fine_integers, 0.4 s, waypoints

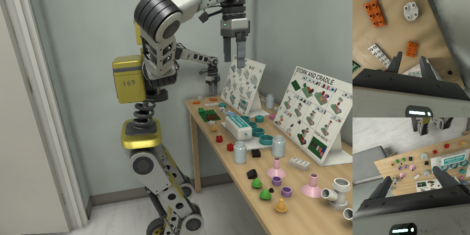R 270 -299 413, 0 0 -100, 0 100 0, 110. L 428 592 57, 0 0 -100, 74 68 0, 46. Base. Camera 7 -1075 552, 9 93 -36, 99 -12 -9
26999,-29905,41332,-5,31410,12,11000,42791,59229,5725,-12654,-28737,26,4629,0,0,0

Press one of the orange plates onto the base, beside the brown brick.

26993,-29907,41330,-5,31411,12,11000,42572,59580,1940,-12688,-28721,14,4629,1,-1,-2
